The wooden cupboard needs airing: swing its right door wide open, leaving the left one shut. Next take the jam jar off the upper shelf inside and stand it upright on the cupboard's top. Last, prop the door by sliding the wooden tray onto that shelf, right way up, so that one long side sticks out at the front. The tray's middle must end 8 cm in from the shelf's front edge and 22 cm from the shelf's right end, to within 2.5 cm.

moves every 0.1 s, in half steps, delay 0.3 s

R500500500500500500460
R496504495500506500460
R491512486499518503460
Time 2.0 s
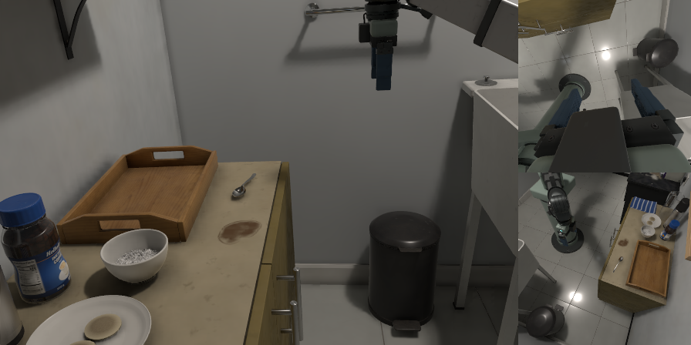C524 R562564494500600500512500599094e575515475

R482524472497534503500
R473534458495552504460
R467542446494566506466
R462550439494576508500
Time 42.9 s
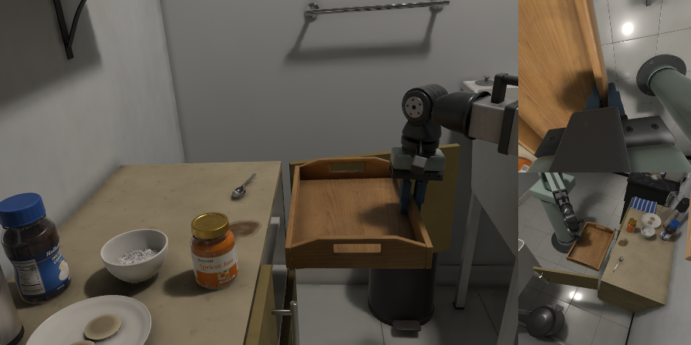C524 R570626459492600501599508488016e590569439

R480544503
R471524501
R467508503
R472500503
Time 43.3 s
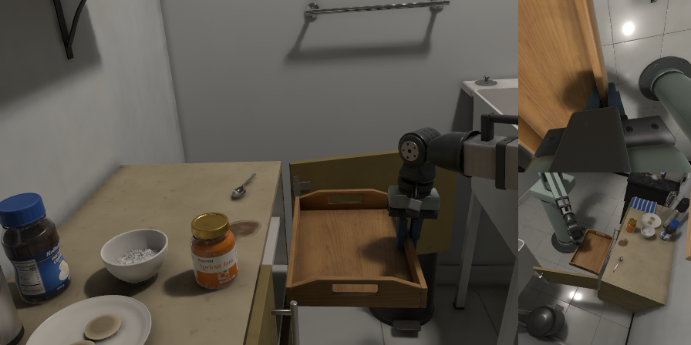C524 R569646459492600501599508488016e589586439

R482496502
hold
hold
hold
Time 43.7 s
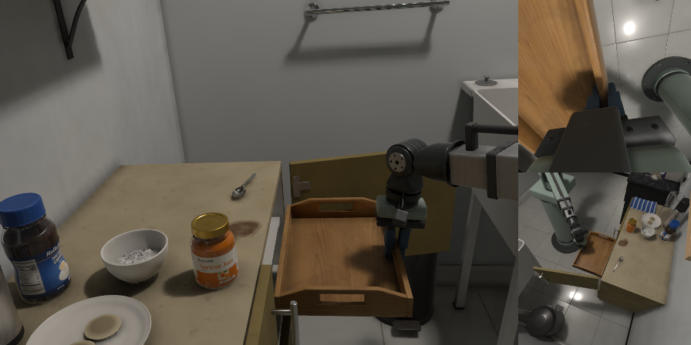C524 R563650460492600501599508488016e583589440

R484496503
R466498505
R443500507
R425500509
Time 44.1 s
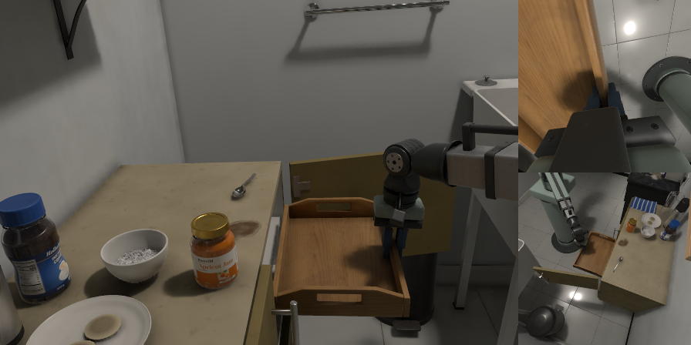C524 R562650460492600501599508488016e583589440

R409500512
R405500511500500506500
R405502511
R408502510
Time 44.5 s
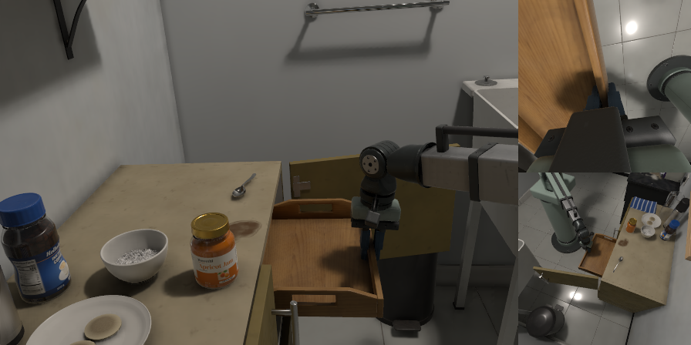C524 R548651462492600501599508488016e572590442

R421502510
R437502507
R445504506501500504500
R447506505
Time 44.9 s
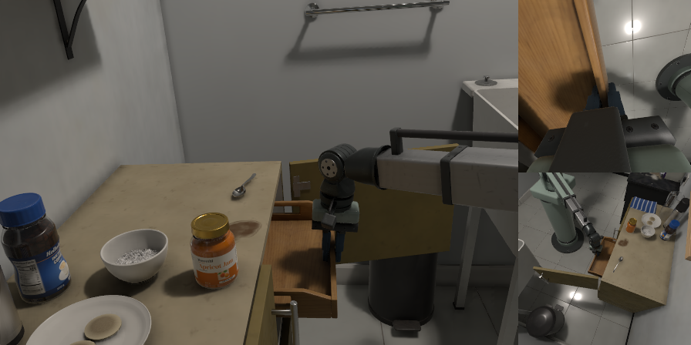C524 R528652464492600501599508488016e553591446

R456504507
R466502505499500504500
R480500503
R494498500501500502500
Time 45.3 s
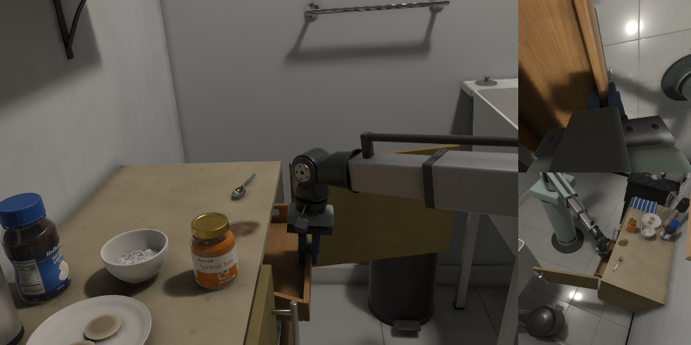C524 R516654465492600501599508488016e541593448

hold
hold
R500502500499500498520
hold
hold
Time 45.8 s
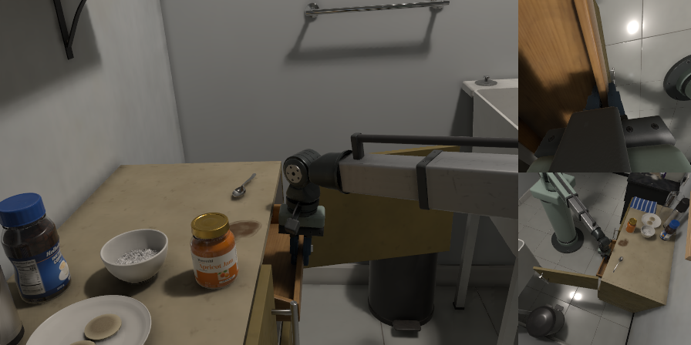C524 R513654466492600501599508488016e536594450

hold
hold
hold
R498500501
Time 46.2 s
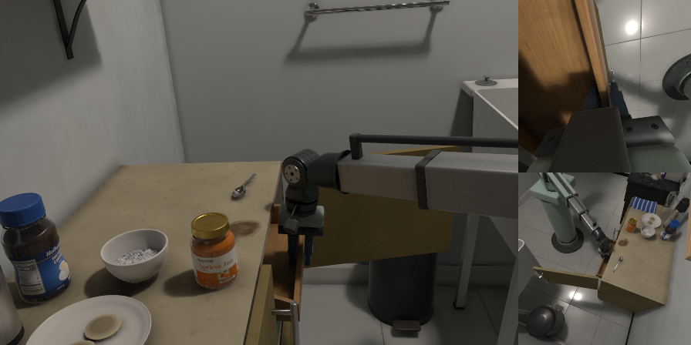C524 R513655466493600501599507487028e536594450

R492498501501500508500
R484494501501500516500
R480492503503500522500
R478492503504500524500
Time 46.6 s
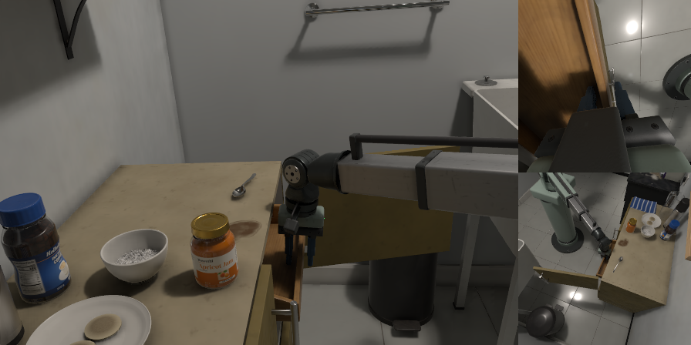C524 R512655466492600501599508488036e536594450

R476492504503500527500
R474492505503500527500
R476492504504500524500
R480494503503500520500
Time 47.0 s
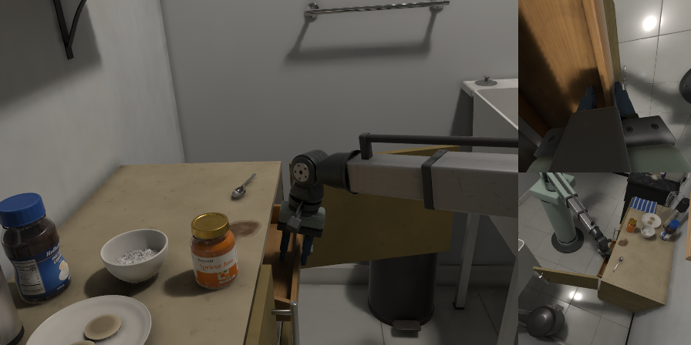C524 R508653466476597503596524488037e540594449

R487496500503500514500
hold
hold
hold
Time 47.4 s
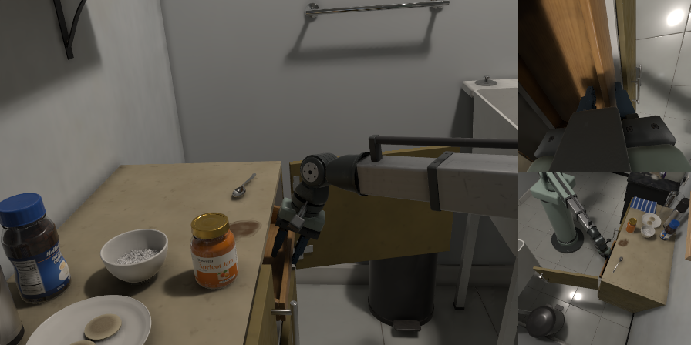C524 R504652467461592505591540489037e544595448

R506484500
R515466499
R526448495
R538434493500500500540
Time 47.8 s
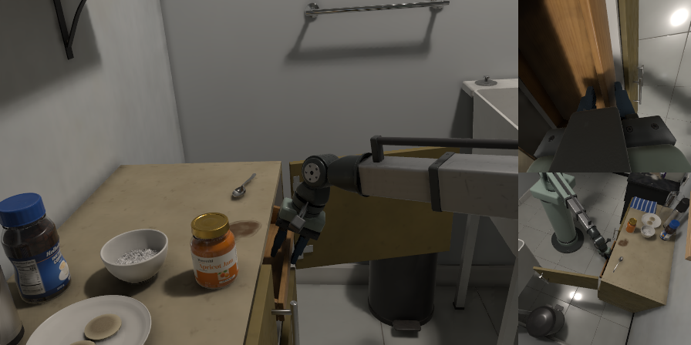C524 R504651467460591505591541489036e545595448

R555426494500500500540
R570422493500500500540
R577426491498500501540
R573434490498500501540
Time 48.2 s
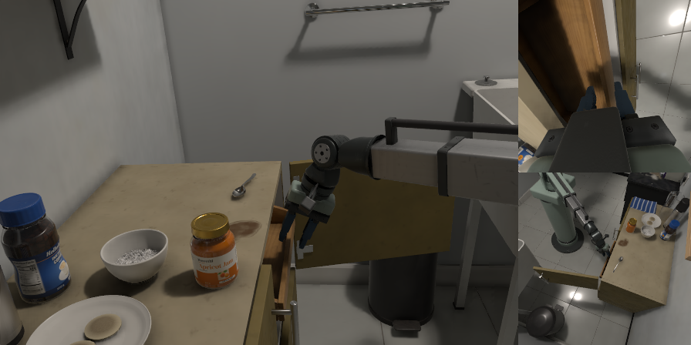C524 R510639466460591505591541489036e550586447

R557448493500500500539
R537468496
R519486500
hold
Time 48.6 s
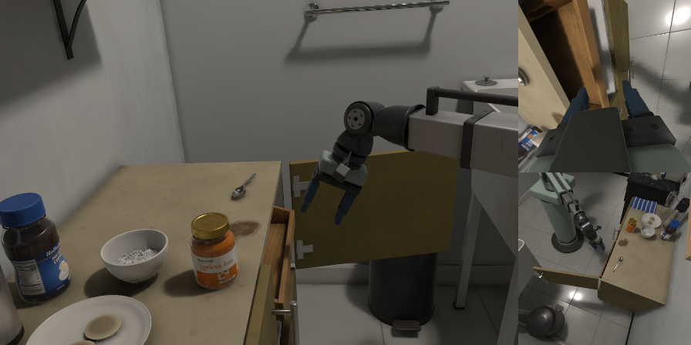C524 R526623464459591505590541489069e565572444

hold
R499500498
hold
hold
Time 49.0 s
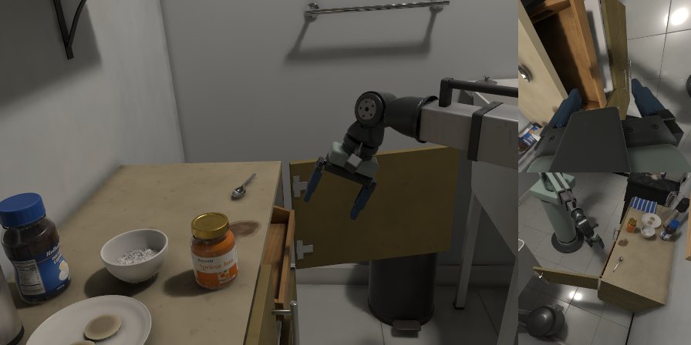C524 R530620464459591505591541489094e570568443

hold
hold
hold
hold
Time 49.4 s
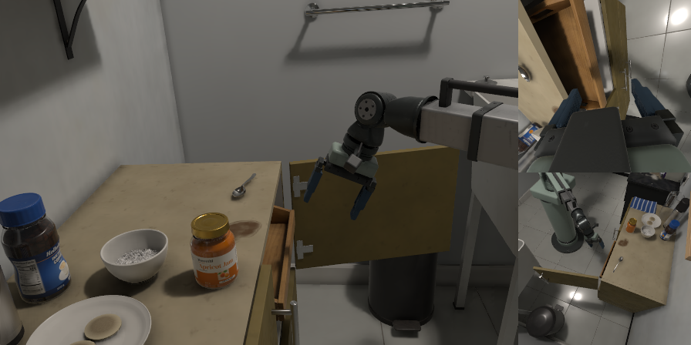C524 R530620464459591505591541489094e570568443

hold
hold
hold
hold
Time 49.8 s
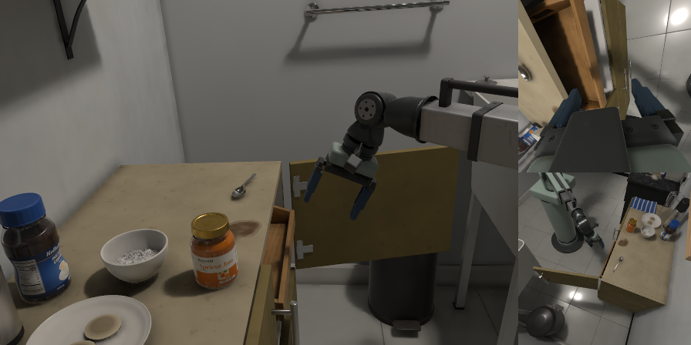C524 R530620464459591505591541489094e570568443

hold
hold
hold
hold
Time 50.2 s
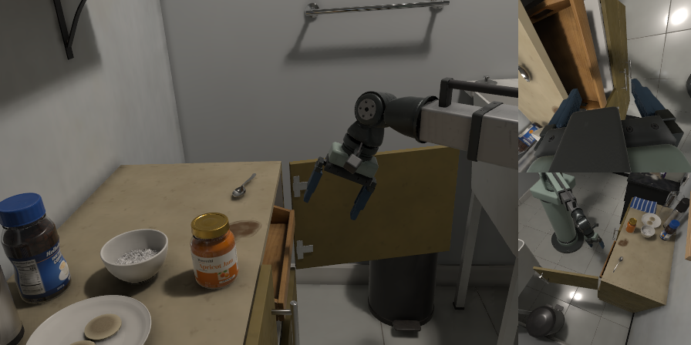C524 R530620464459591505591541489094e570568443

done
